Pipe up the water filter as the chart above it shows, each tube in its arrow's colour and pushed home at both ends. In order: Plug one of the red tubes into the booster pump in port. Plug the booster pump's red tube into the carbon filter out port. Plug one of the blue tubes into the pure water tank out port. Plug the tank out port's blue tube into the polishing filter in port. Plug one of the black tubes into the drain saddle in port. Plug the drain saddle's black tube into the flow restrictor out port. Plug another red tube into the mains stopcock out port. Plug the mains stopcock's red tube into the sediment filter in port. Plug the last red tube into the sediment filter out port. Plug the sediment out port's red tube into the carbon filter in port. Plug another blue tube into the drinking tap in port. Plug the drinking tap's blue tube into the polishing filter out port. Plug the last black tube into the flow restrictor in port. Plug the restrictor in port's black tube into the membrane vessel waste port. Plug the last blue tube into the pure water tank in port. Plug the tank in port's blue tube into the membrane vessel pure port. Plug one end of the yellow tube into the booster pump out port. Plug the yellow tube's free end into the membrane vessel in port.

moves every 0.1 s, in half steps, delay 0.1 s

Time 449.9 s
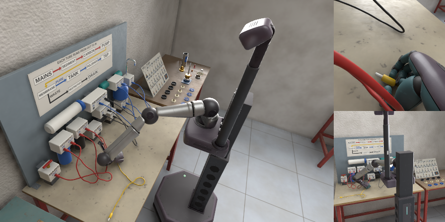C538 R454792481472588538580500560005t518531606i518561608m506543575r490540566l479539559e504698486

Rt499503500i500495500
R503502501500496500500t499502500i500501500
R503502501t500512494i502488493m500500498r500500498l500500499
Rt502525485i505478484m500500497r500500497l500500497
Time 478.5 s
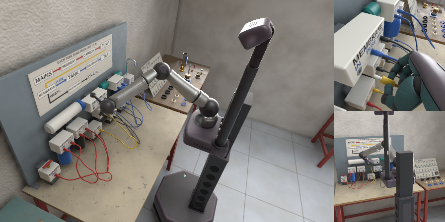C538 R430722508454587518536500593001t518535605i519556609m506545562r490544555l478542550e513643518

Rt503523484i507472476m500500499l500500499
Rt502519488i506474480m500501498r499501498l500501499
Rt501515491i505478484
Rt501512493i505480486m500501500r500500499
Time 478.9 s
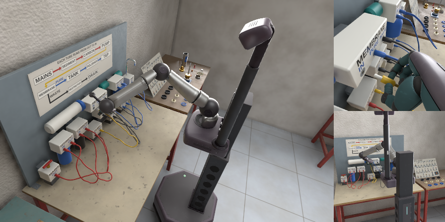C538 R430722509454587518535500594001t518535605i518556609m506546560r490544554l478543549e513644518

Rm500499501r500500501l501499501
hold
hold
hold
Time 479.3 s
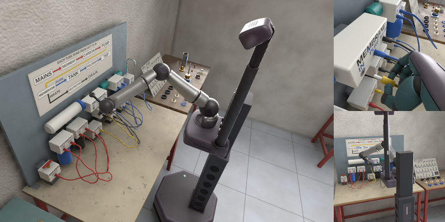C538 R430722509453587518535500594001t518534606i518556609m506545561r490544555l478542550e513644518

hold
hold
hold
hold
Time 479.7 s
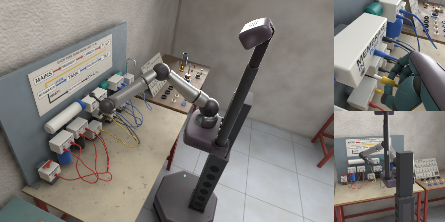C538 R430722509453587518535500594001t518534606i518556609m506545561r490544555l478542550e513644518

R490500507493504485500
R481502511488508473500
R479502512487508471500
R489502509491506480500
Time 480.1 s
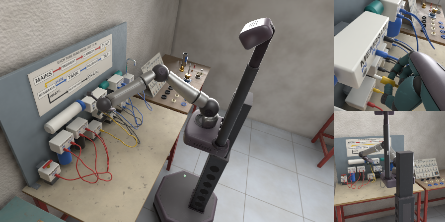C538 R428722510463591515538500593001t518534606i518556609m506545561r490544555l478542550e511648517

hold
hold
hold
R503498501
